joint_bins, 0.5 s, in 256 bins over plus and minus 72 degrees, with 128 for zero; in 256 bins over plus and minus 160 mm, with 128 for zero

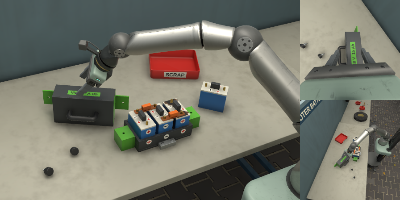R joints -25 50 34 63 -36 38 -3, 617 530 1014, 41 43 -81, 86 -47 18, 69. Torso joints 493. Camera -519 916 1918, 68 -39 -63, -45 -89 6

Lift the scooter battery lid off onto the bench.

90 124 88 145 86 120 177 83 129
